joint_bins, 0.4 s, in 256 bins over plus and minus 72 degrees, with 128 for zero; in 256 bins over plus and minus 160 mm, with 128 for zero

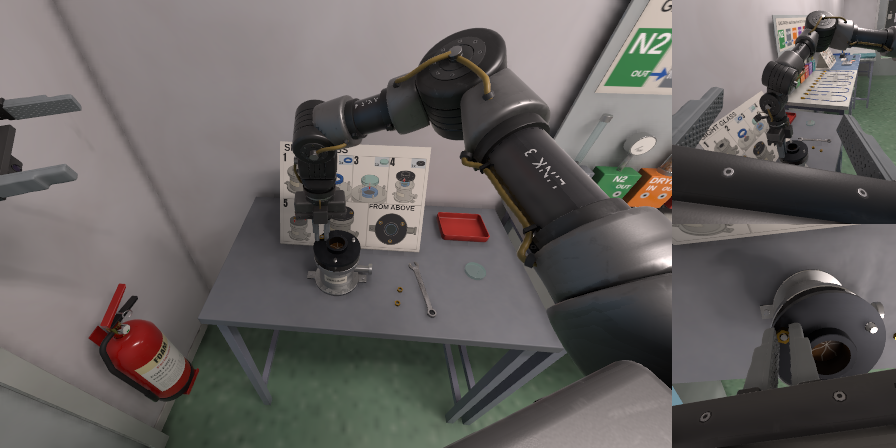R joints 108 11 -127 80 -60 23 -4, 602 -160 140, 0 0 -100, -29 -96 0, 12. L joints 65 41 -23 92 -63 41 -131, 554 180 476, 0 -100 4, -94 -1 -34, 110. Torso joints 754. Base. Camera 128 -28 635, 69 -25 -68, -34 -94 0

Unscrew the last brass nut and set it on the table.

128 128 128 128 128 128 40 0 128 128 128 128 128 128 128 255 128 128 128 128
